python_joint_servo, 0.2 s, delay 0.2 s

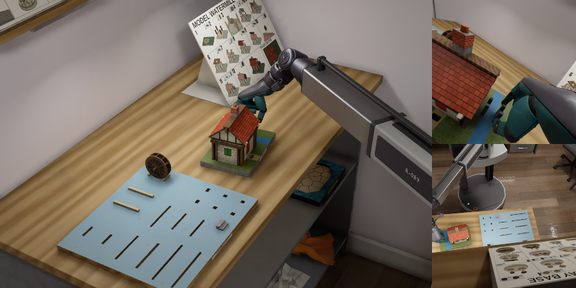R joints 50 91 284 33 -70 -42, 661 -550 914, 4 20 -98, 98 -18 1, 14, tips 16 24 122, 15 71 123, 7 36 84, -9 31 77, -18 32 68. Torso joints 592. Base. Camera 345 1084 1954, 20 -80 -56, -97 -24 -2
arm.servo_j([0.873, 1.589, 0.284, 0.583, -1.217, -0.729])
arm.gripper.move(0.014)
arm.move_thumb(0.016, 0.024, 0.122)
arm.move_index(0.015, 0.071, 0.123)
arm.move_middle(0.007, 0.036, 0.084)
arm.move_ring(-0.009, 0.031, 0.077)
arm.move_little(-0.018, 0.032, 0.068)
torso.move(0.592)
base.move(0.000, 0.000, 0.000)

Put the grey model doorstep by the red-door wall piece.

arm.servo_j([0.874, 1.608, 0.285, 0.580, -1.234, -0.718])
arm.move_middle(0.006, 0.036, 0.086)
arm.move_ring(-0.008, 0.032, 0.077)
arm.move_little(-0.018, 0.033, 0.071)
